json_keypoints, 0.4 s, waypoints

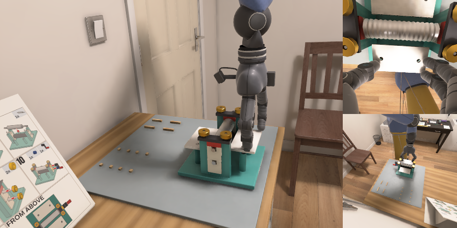R 629 -8 108, -2 1 -100, -38 -92 0, 86, tips 0 -52 176, 15 56 178, -15 56 178. Camera 778 612 429, 7 -92 -38, -100 -4 -8
{"arm": {"points": [631.4, -9.3, 227.8, 649.4, 40.5, 107.9, 608.8, -57.0, 107.8], "thumb": [0.0, -52.3, 176.4], "index": [15.2, 55.8, 177.8], "middle": [-15.2, 55.8, 178.1]}}

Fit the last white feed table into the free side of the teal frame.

{"arm": {"points": [632.6, -8.4, 220.7, 647.5, 34.5, 100.7, 612.6, -49.3, 100.7], "thumb": [0.0, -42.7, 175.4], "index": [15.2, 49.6, 177.7], "middle": [-15.2, 49.5, 178.0]}}
